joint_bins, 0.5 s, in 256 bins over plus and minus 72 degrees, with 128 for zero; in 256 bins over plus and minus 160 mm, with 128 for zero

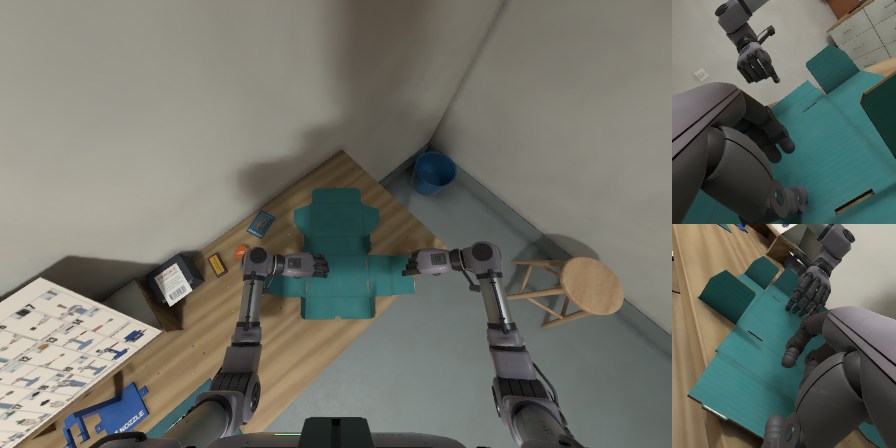R joints -3 26 97 79 -89 -86, 352 -254 58, 0 28 -96, -1 96 28, 28, tips 15 16 109, 24 76 109, 5 44 74, -11 40 66, -27 37 60. L joints -3 -1 92 64 -89 -90, 349 62 27, 0 -46 -89, -1 89 -46, 33, tips 16 -24 123, 23 -72 125, 5 -72 126, -13 -72 122, -33 -73 109. Torso joints 684. Base. Head 0 69. Camera 216 0 851, 36 0 -93, 0 -100 0

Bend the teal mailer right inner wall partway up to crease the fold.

132 120 110 120 129 114 76 128 128 128 128 128 128 128 128 128 128 128 128 128 128 128 128 128 128 128 128 128 125 127 131 128 128 128 128 128 128 128 128 128 128 128 128 128 128 128 128 128 128 128
